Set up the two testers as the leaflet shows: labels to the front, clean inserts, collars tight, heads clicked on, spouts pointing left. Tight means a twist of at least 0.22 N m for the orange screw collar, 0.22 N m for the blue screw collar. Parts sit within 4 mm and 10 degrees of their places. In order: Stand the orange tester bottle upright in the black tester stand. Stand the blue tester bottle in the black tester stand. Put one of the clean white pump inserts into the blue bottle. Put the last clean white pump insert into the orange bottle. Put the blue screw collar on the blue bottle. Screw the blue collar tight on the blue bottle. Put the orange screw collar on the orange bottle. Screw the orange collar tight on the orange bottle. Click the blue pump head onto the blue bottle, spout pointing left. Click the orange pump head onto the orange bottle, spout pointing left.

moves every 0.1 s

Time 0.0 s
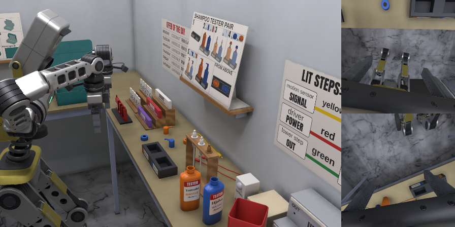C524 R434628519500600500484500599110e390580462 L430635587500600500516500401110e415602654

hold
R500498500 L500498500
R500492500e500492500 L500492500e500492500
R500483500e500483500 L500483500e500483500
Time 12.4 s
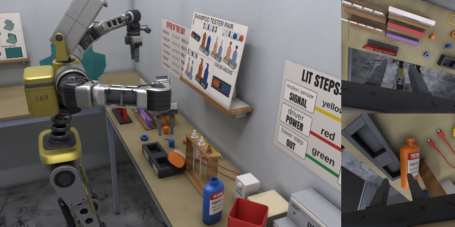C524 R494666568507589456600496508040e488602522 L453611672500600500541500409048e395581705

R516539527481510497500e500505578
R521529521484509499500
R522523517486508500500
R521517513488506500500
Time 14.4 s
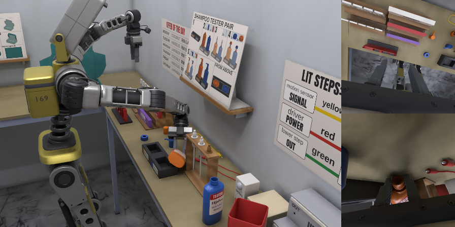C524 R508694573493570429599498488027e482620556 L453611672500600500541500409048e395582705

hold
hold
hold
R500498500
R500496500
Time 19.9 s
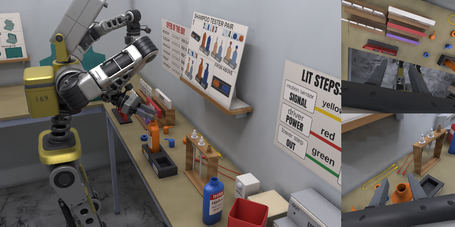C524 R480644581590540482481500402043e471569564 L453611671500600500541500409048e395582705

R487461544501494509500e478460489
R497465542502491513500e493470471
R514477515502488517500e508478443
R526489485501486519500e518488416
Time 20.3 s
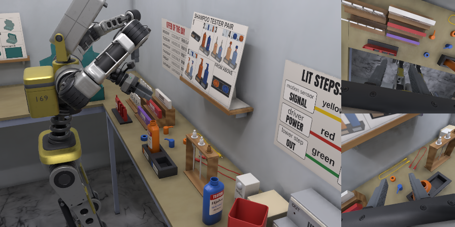C524 R478630595583556494493499400048e467555553 L453612672500600500541500409048e395582705

R531496467500486520500e515499399
R530500461499486520500e506510396
R528502459498485520504e497523399
R528504453497485521500e488535405
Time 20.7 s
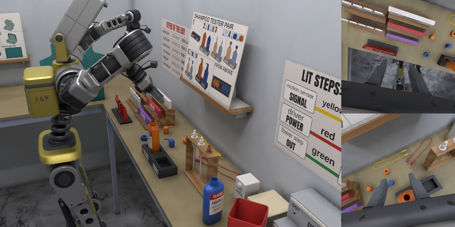C524 R491630580562578509514500401052e470559510 L453611672500600500541500409048e395582705

R529506447496485521500
R528508444495485519500e481549433
R526510442494487517500e482547450
R523512440493489514500e481537464
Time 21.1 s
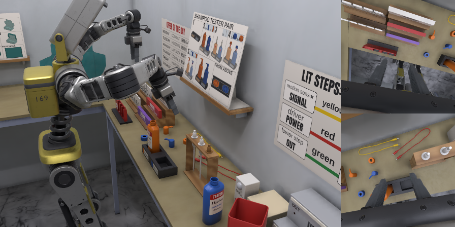C524 R503633556535593514534501406052e462578480 L453611671500600500541500409048e395582705

R521513440494490512503e483535473
R518514440494491511500
R517516439494492509495
R515516439495493507500
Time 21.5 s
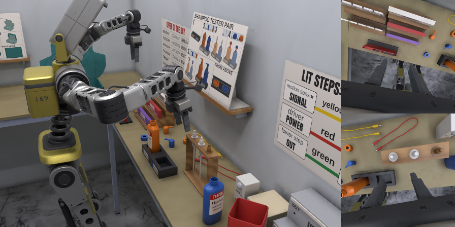C524 R511639531517598510546501411050e455591470 L453611671500600500541500409048e395582705

R514516438495494507500
R514516438495495506500
R515516439495495505500
R516515439495495505500
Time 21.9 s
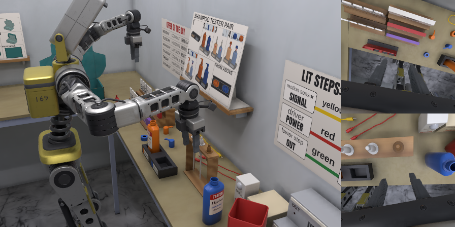C524 R516646504508600506553501415050e449598466 L453611672500600500541500409048e395582705

R518513440495495505500
R524507445495496505500
R531498453496497503500
R532492468497498501500
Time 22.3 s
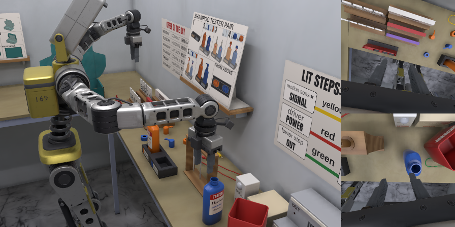C524 R526649481500600502558502418050e454596469 L453611671500600500541500409048e395582705

R528492482
R518494493
hold
hold
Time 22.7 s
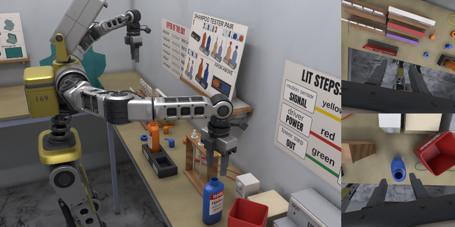C524 R533647476500600501559501419050e461593474 L453611672500600500541500409048e395582705

hold
R499511498
R497523497
R497527497
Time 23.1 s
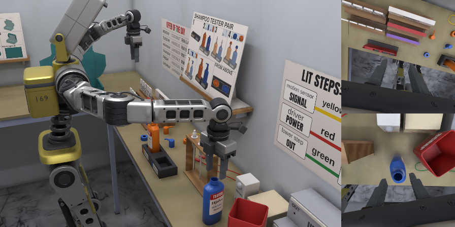C524 R533652475500600500559500419050e460595474 L453611672500600500541500409048e395582705

R499524499
R500515500
R500507500500500500463
hold
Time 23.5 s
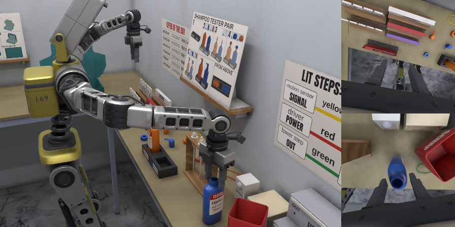C524 R532659475500600500559500419042e460597473 L453611672500600500541500409048e395582705

hold
R500500500
hold
hold
R499488501500501500500
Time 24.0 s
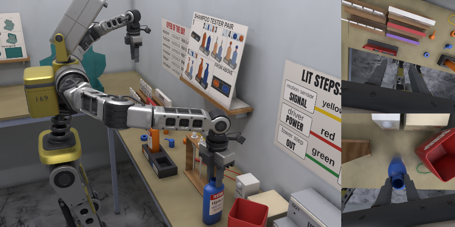C524 R532659475500600500558500419027e460597473 L453611672500600500541500409048e395582705

R495477504500505500500
R481475516500516500500
R466481528500526501500
R457487535500530501500
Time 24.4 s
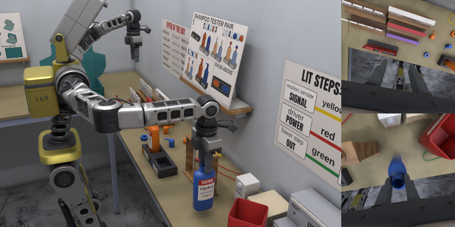C524 R523649483500600500535500406027e454597468 L453611672500600500541500409048e395582705

R454491538500531500500
R455494540500531500500
R457494542501531501500
R462494545501531501500
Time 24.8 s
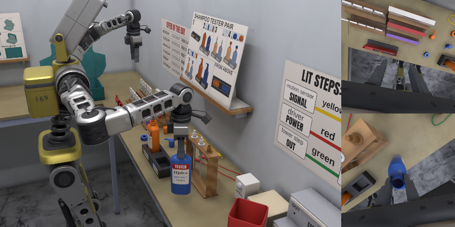C524 R504646500501600499490500400027e444602463 L453611672500600500541500409048e395582705

R466494549501532501500
R472494553501532501500
R478494556501532501500e522481513
R485495559500531501500e531473519
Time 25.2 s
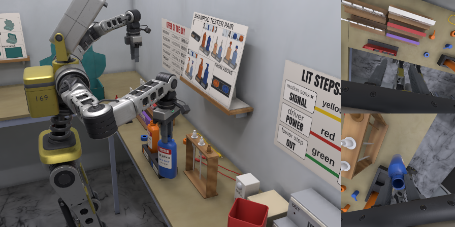C524 R494643523501600499446500416027e448599465 L453611671500600500541500409048e395582705

R491495560500530501500e536470526
R493498558501530501500e536471532
R494501554501530500500
R495507540501526500500
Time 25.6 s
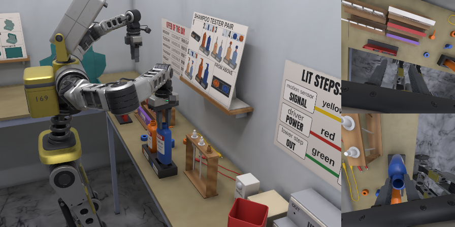C524 R491643546501600499416500446027e463586478 L453611672500600500541500409048e395582705

R497511526501519501500
R499508512501510501500
R500503504
hold
hold
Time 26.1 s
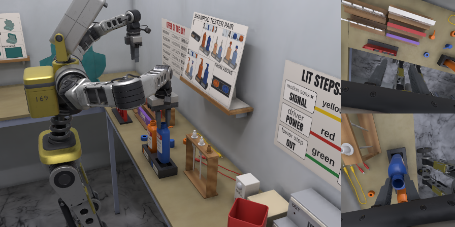C524 R490646550500600500410500457027e467585482 L453611671500600500541500409048e395582705

R500507501
R500515501
R500519500
R500518500
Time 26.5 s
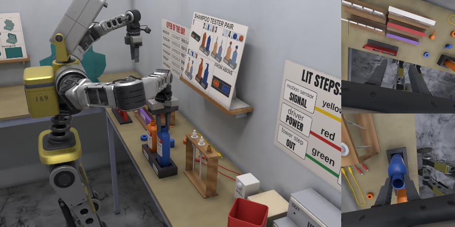C524 R490651551499600500410499457027e468586483 L453611672500600500541500409048e395582705

R500517500
R500515500
R500510500
hold
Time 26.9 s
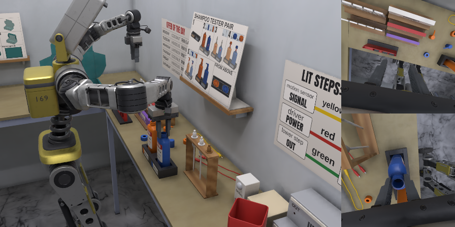C524 R491657551500600500410500457027e469588483 L453611672500600500541500409048e395582705

hold
R500500499500500500516
hold
R500500500
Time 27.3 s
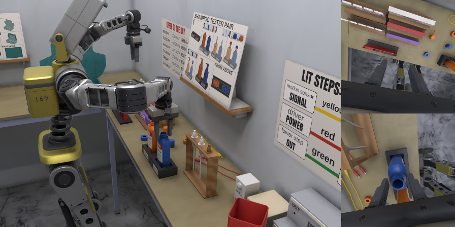C524 R491657551500600500410499457043e469588483 L453611672500600500541500409048e395582705

hold
R500498500
R501487499
R505474497
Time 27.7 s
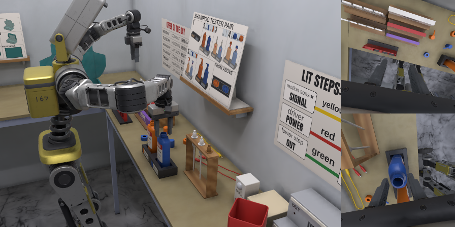C524 R491653550500600500410500457043e469588483 L453611672500600500541500409048e395582705

R522469487500501499503e492491494
R538471476500501500496
R548475469
R551478468
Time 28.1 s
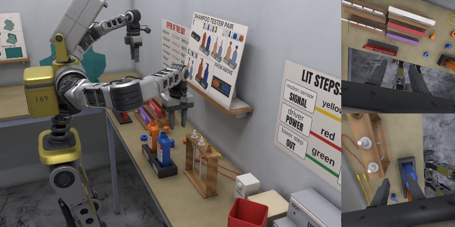C524 R507641540499600500409500458039e466586481 L453611671500600500541500409048e395582705

R551482468
R548487470
R537497476
R524505484499501499503
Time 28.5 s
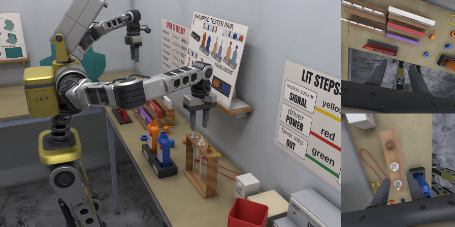C524 R525637528499600500409499458040e468585483 L453611672500600500541500409048e395582705

R512506492
R504503498499500499494
hold
hold
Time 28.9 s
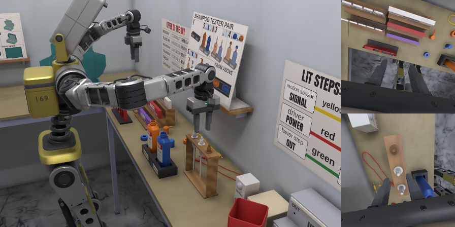C524 R527639527500600499409500458036e469586484 L453611672500600500541500409048e395582705

hold
hold
R500512500e499501499
R500525500501500500500e499503498
R500529499e501508498
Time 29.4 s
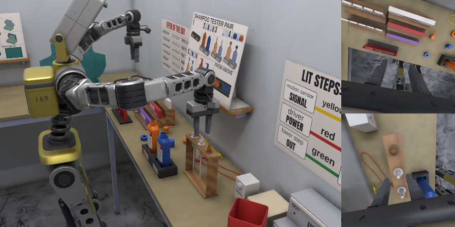C524 R527644527500600500409500458036e469586484 L453611672500600500541500409048e395582705

R500525499
R500516500
R500507500500500500464
R500502500
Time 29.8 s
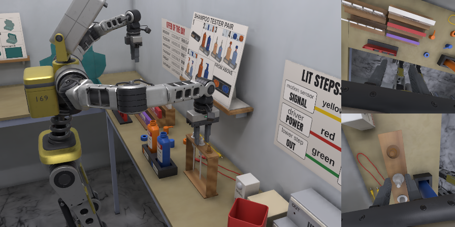C524 R527651527500600500409500458016e469589484 L453611672500600500541500409048e395582705

hold
hold
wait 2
R500488500
R500473500
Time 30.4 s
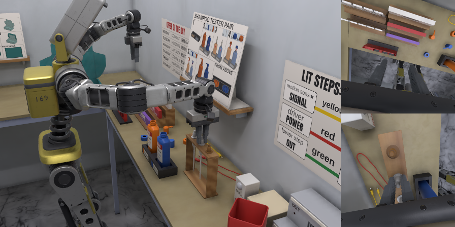C524 R527650527500600500409500458014e469589484 L453611672500600500541500409048e395582705

R500456500
R499445500
R500440500e499478508
R500439501e499476511
